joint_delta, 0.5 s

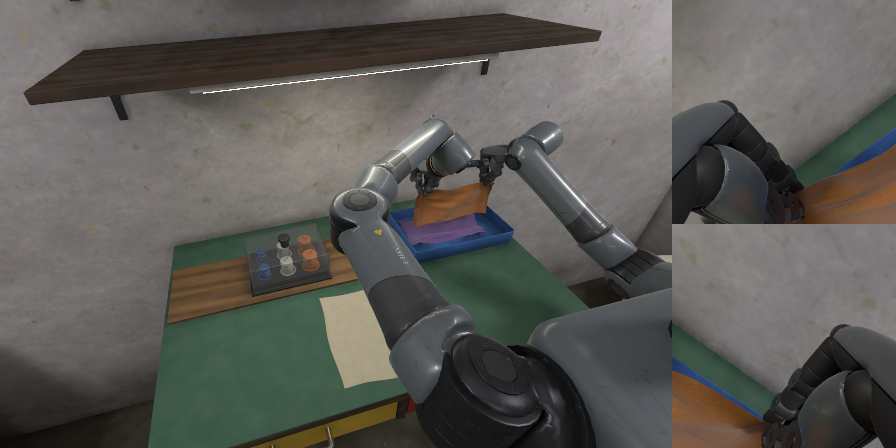R joints 42 29 -13 93 21 -81 24, 717 -237 182, 18 1 -98, 98 0 18, 0, tips 17 32 123, 23 45 123, 6 43 122, -14 43 57. L joints 91 31 -72 65 -126 66 -120, 712 -47 182, 18 0 -98, -98 0 -18, 0, tips 16 -36 124, 24 -49 125, 6 -47 125, -14 -42 56. Torso joints 586. Base. Camera -55 386 715, 78 -18 -61, -25 -97 -4

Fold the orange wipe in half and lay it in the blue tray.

R565482477356494589487500t503524491i499490495m500493495r500500500 L497425506331500423425500t504471487i499515493m500512493r500500500 B500500500
